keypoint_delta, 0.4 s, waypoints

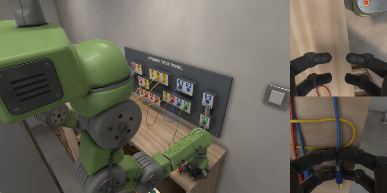R 213 797 560, 4 100 5, 78 0 -63, 0, tips 19 -9 130, 18 5 129, -18 11 131, -18 -12 132. L -182 706 915, 0 100 0, -86 0 -52, 21, tips 19 18 131, 18 -18 130, -18 -18 131, -18 18 131. Base. Camera 805, -3 51 86, 100 6 0

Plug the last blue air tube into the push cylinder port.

R521412511509501497489501484t500508495i500488493m500481489r500519489 L500500500503500502496500497t500500500i500499500m500500500r500500500 B500500500
